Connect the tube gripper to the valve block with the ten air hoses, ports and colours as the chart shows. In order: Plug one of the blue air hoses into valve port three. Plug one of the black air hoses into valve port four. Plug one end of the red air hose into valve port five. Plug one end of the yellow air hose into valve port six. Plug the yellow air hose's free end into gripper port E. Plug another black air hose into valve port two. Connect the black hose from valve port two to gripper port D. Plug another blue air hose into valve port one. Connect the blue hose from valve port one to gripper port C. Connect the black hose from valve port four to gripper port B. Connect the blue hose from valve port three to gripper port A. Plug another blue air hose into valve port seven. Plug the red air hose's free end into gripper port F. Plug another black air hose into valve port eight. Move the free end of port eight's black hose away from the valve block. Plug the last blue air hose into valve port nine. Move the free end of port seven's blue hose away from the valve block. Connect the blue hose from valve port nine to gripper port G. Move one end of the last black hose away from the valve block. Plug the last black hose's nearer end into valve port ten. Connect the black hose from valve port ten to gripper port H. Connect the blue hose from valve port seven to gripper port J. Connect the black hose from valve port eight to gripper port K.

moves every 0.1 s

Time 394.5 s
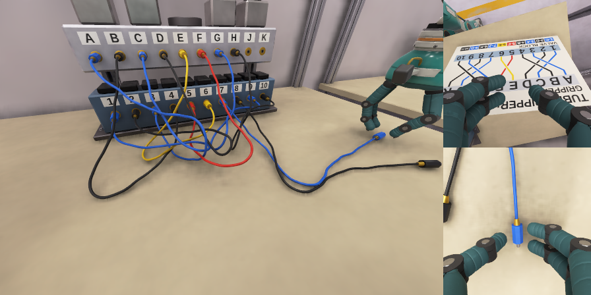C535 R592544325503600502452500588022t500480645i512519646m488519646e628446273 L383461222500600500400500494026t500522646i512479647m488479647e385437155 E480535

R499513500t500509497i500493498m500493498
R500508500t500502500i500499500m500499500
R501503499t500506498i500495499m500495499
Rt500495502i500503502m500503501
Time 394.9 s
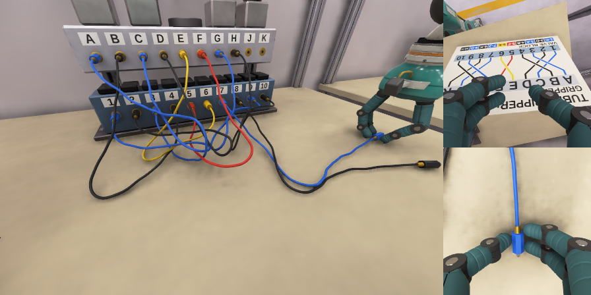C535 R592548325503600502452499588013t500485643i512515645m488516645e627447274 L383461222500600500400500494026t500522646i512479647m488479647e385437155 E480535

Rt500501502i500499502m500498501
Rt500496502
Ri500498502m500497501
Ri500497501m500496501
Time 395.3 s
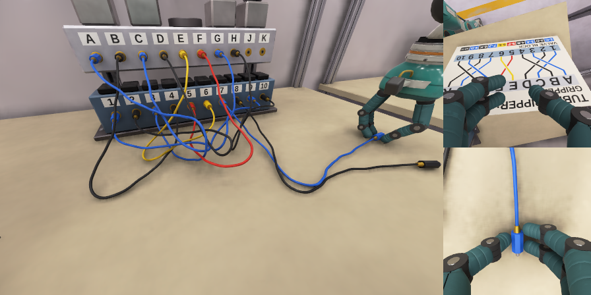C535 R592547325502600502452499588013t500484645i512514646m488514646e627447274 L383461222500600500400500494026t500522646i512479647m488479647e385437155 E480535

Ri500496501m500495500
Ri500496501m500495500
R502504498499500499500i500495500m500494499
Ri500495500m500499499
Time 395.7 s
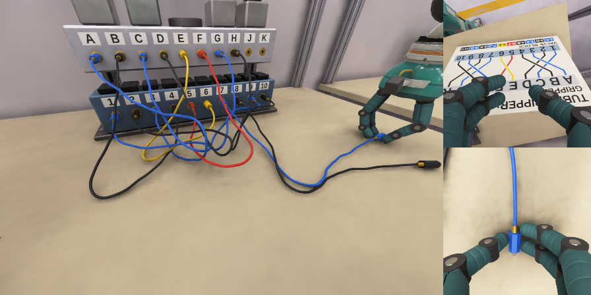C535 R591547326502600503452499588011t500482645i512511646m488510647e627447274 L383461222500600500400500494026t500522646i512479647m488479647e385437155 E480535

Ri500495500
Rt500503499i500498499m500497499
Rt500511496i500494497m500491497
Rt500518493i500489495m500486495
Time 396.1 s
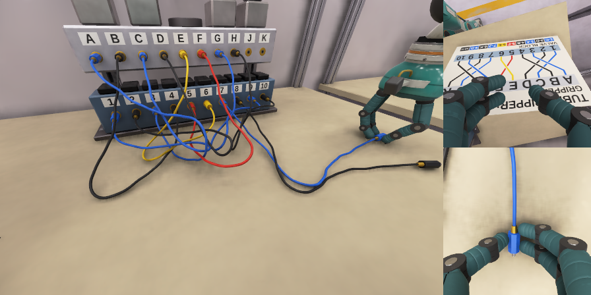C535 R592547325503600502452499588009t500483645i512509646m488509646e627447274 L383461222500600500400500494026t500522646i512479647m488479647e385437155 E480535

Rt500518492i500487494m500486493
Rm500486494
hold
hold
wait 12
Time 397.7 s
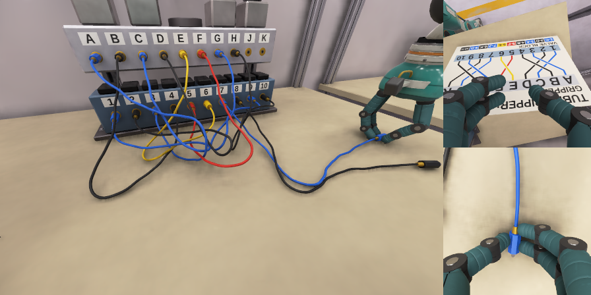C535 R592547325503600502452500588007t500484644i512508645m488508646e627447274 L383461222500600500400500494026t500522646i512479647m488479647e385437155 E480535

R501496499
R500486500500499500500
R495472502501496500500t500514494i500490496m500488495
R489464503501492500500t500511496i500492497m500490496
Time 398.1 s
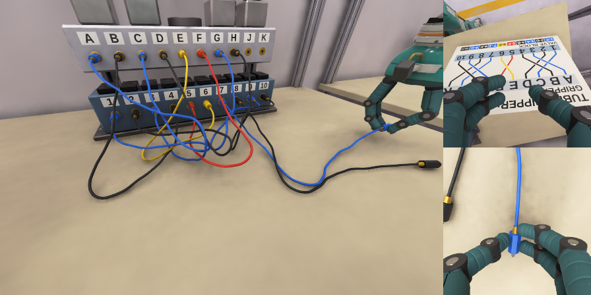C535 R590539325503600503448499585007t500484644i512509645m488508646e628445272 L383461222500600500400500494026t500522646i512479647m488479647e385437155 E480535

R479459506502484501500
R469459509503476503500
R463459512503471503500
R461460512503470503500
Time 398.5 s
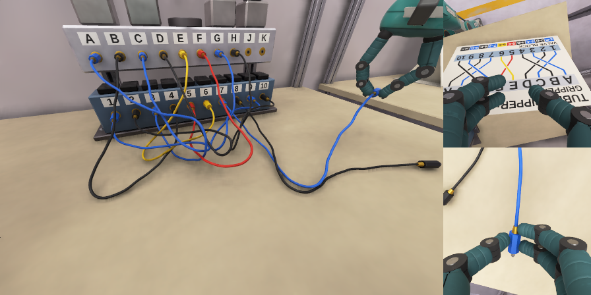C535 R576521329497600508420493560008t500484645i512509646m488508646e627442271 L383461222500600500400500494026t500522646i512479647m488479647e385437155 E480535

R459462513503469504500e486489512 Le501500500
R458465513502469505500e483488515
R455469514502468506500e479489519
R452475516502467506500e475492522
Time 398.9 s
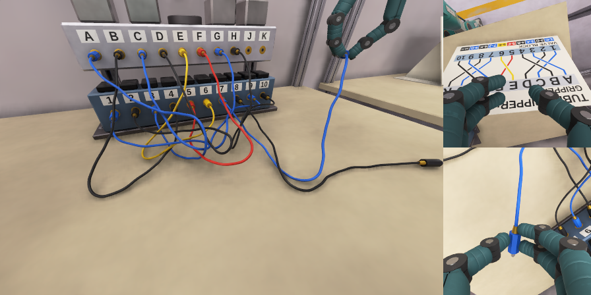C535 R557505335486599507402485516008t500484645i512509646m488508646e620437278 L383460222500600500400500494026t500522646i512479647m488479647e385436155 E480535

R449484517501467506500e469495527
R447492517500468506500
R448498519500470505500
R452505521500473504500
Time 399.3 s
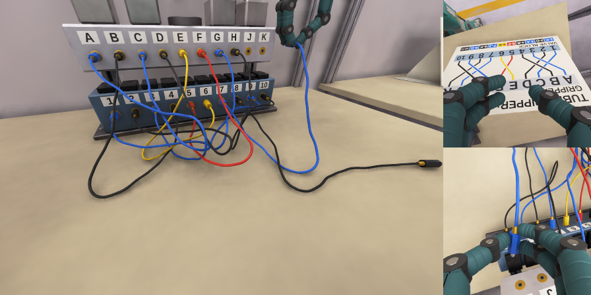C535 R534502342477597498407478470008t500484645i512509646m488508646e604437291 L383460222500600500400500494026t500522646i512479647m488479647e385436155 E480535

R461510524500480504500
R473514526500488503500
R485513522500495501500t500514494i500490496m500488495e474510514
R493509516t500512495i500491496m500490495e483505507
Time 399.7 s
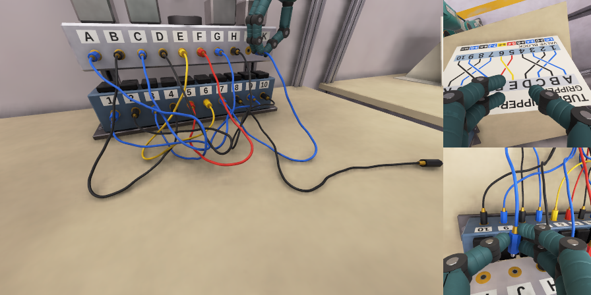C535 R523507352475597493414474456007t500484645i512508646m488508646e588442300 L383460222500600500400500494026t500522646i512479647m488479647e385436155 E480535

R497505508i500492497m500490496
hold
hold
hold
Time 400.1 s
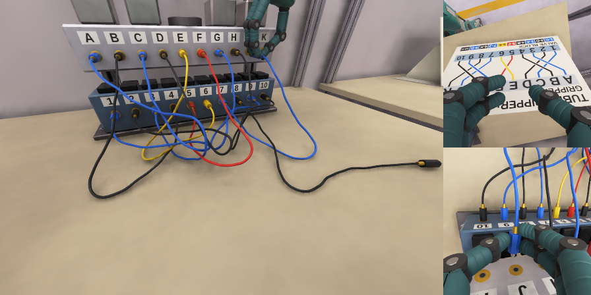C535 R522508353475597494414475456007t500484645i512509646m488508646e586443301 L383460222500600500400500494026t500522646i512479647m488479647e385436155 E480535

R498499503501499500500
R496498506501498501500
R496498508500497501500
R496498508
